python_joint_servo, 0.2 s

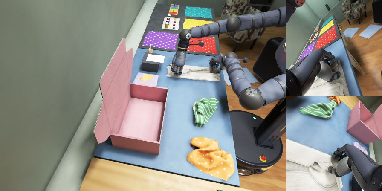R joints 74 -1 -71 36 87 -71 -53, 646 30 843, -2 -17 -98, 11 98 -17, 31, tips 15 24 124, 21 70 125, 4 70 125, -12 70 122, -27 72 109. L joints 64 30 -88 112 60 -43 8, 409 -66 828, 3 -14 -99, -22 96 -15, 36, tips 15 -21 124, 21 -72 125, 4 -72 125, -12 -73 121, -28 -75 109. Torso joints 653. Base. Camera 654 964 1588, 17 -66 -73, -97 -24 -1
right.servo_j([1.300, -0.012, -1.247, 0.634, 1.523, -1.242, -0.922])
right.gripper.move(0.031)
right.move_thumb(0.015, 0.024, 0.124)
right.move_index(0.021, 0.070, 0.125)
right.move_middle(0.004, 0.070, 0.125)
right.move_ring(-0.012, 0.070, 0.122)
right.move_little(-0.027, 0.072, 0.109)
left.servo_j([1.118, 0.517, -1.542, 1.957, 1.039, -0.751, 0.139])
left.gripper.move(0.036)
left.move_thumb(0.015, -0.021, 0.124)
left.move_index(0.021, -0.072, 0.125)
left.move_middle(0.004, -0.072, 0.125)
left.move_ring(-0.012, -0.073, 0.121)
left.move_little(-0.028, -0.075, 0.109)
torso.move(0.653)
base.move(0.000, 0.000, 0.000)

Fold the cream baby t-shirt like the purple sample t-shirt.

right.servo_j([1.295, 0.019, -1.239, 0.689, 1.521, -1.231, -0.885])
right.gripper.move(0.030)
left.servo_j([1.135, 0.517, -1.544, 1.961, 1.057, -0.779, 0.141])
left.move_thumb(0.015, -0.021, 0.125)
